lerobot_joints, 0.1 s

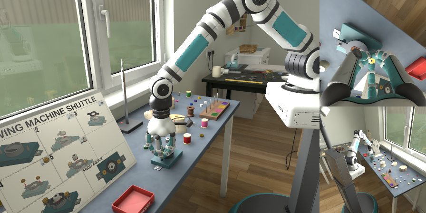R joints -26 44 93 1 43 -22, 580 258 52, 0 1 -100, 68 73 0, 13, tips 0 -14 146, 9 -3 145, 10 7 146, -14 12 146, -15 -7 145. Torso joints 637. Base. Camera 433 965 506, 20 -92 -35, -98 -20 -3
{"j1.pos": -25.9, "j2.pos": 43.9, "j3.pos": 92.8, "j4.pos": 1.1, "j5.pos": 43.2, "j6.pos": -21.8, "grip.pos": 8, "thumb_x.pos": 0.0, "thumb_y.pos": -13.7, "thumb_z.pos": 146.1, "index_x.pos": 9.3, "index_y.pos": -3.3, "index_z.pos": 145.1, "middle_x.pos": 9.6, "middle_y.pos": 6.8, "middle_z.pos": 146.1, "ring_x.pos": -13.8, "ring_y.pos": 12.5, "ring_z.pos": 145.7, "little_x.pos": -15.1, "little_y.pos": -6.7, "little_z.pos": 145.2, "t1.pos": 637.4, "forward.pos": 0.0, "left.pos": 0.0, "turn_left.pos": 0.0}

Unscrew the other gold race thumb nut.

{"j1.pos": -25.7, "j2.pos": 44.2, "j3.pos": 92.3, "j4.pos": 0.2, "j5.pos": 43.4, "j6.pos": -47.8, "grip.pos": 0, "thumb_x.pos": 0.0, "thumb_y.pos": -6.4, "thumb_z.pos": 141.9, "index_x.pos": -0.7, "index_y.pos": -0.2, "index_z.pos": 139.0, "middle_x.pos": -0.4, "middle_y.pos": -1.2, "middle_z.pos": 139.1, "ring_x.pos": -3.8, "ring_y.pos": 5.5, "ring_z.pos": 139.7, "little_x.pos": -5.1, "little_y.pos": -1.7, "little_z.pos": 140.2, "t1.pos": 637.2, "forward.pos": -0.2, "left.pos": 0.1, "turn_left.pos": 0.0}
